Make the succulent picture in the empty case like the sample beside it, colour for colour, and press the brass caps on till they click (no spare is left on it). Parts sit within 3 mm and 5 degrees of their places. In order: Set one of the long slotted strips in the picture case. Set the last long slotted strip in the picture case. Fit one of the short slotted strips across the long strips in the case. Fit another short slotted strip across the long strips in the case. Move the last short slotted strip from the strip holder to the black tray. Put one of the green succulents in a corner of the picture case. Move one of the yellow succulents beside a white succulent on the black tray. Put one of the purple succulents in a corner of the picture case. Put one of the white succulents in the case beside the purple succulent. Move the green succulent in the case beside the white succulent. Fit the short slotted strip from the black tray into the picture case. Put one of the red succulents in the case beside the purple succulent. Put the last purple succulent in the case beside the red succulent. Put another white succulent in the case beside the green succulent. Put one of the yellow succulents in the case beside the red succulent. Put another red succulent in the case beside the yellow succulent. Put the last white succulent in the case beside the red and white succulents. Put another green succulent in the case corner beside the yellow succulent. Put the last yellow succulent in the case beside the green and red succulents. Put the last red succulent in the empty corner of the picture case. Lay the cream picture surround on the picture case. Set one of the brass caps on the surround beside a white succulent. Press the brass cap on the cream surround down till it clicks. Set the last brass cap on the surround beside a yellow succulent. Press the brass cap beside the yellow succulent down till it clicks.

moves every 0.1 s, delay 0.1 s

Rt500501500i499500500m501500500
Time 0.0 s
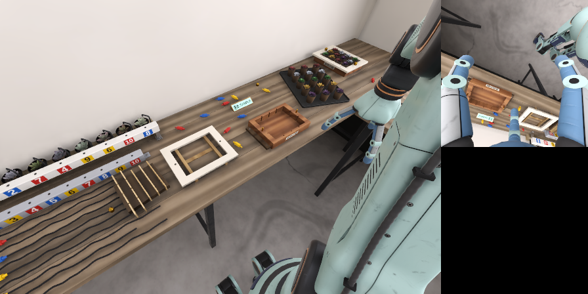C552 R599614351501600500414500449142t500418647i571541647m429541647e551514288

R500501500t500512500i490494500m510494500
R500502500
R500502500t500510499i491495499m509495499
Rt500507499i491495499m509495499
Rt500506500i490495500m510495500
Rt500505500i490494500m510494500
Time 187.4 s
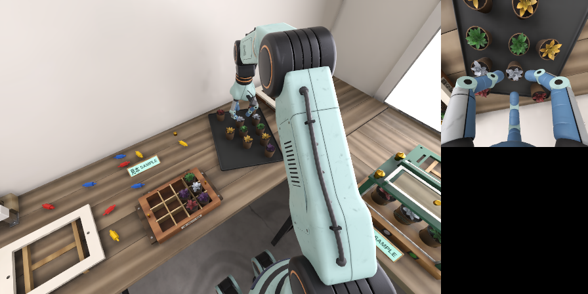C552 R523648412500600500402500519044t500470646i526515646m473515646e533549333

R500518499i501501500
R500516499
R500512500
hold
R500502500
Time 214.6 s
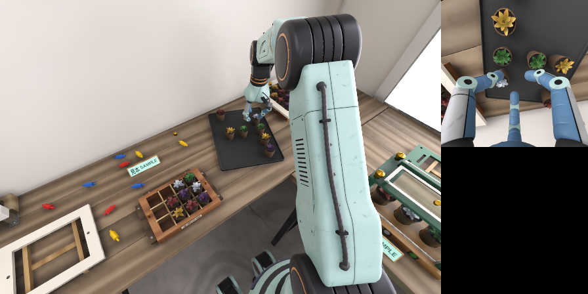C552 R536646409500600500402500520043t500470646i525514646m475515646e538544330

R511503515
R505502507
hold
R500500500
hold
hold
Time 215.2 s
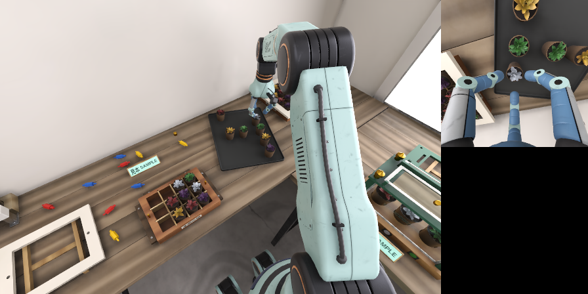C552 R541647415500600500402500520043t500470646i525514646m475515646e541550335

R500504500t500498500i502501500m498501500
R500510500
R500516500
R500518501
R500516500
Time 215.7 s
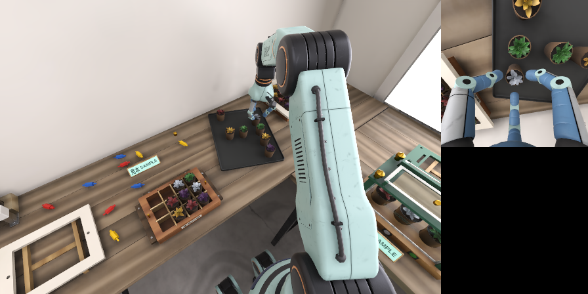C552 R541652415500600500402500520046t500469646i527515646m473516646e541551336

R500511500
R500506500
hold
hold
Rt500504500i496498500m504498500
hold
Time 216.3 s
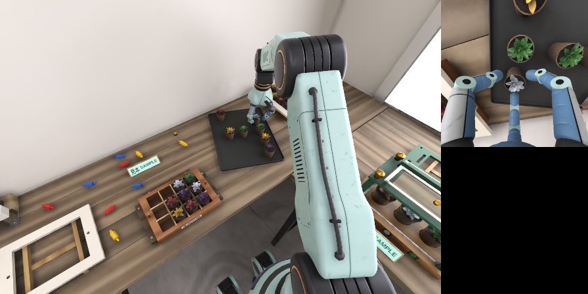C552 R541656415500600500402500520046t500469646i527515646m473516646e541554337

Rt500504500i496498500m504498500
Rt500504500i496498500m504498500
Rt500504500i496498500m504498500
Rt500504500i496498500m504498500
Rt500501499i498499499m502499499
Rt500504498i494496497m506496497
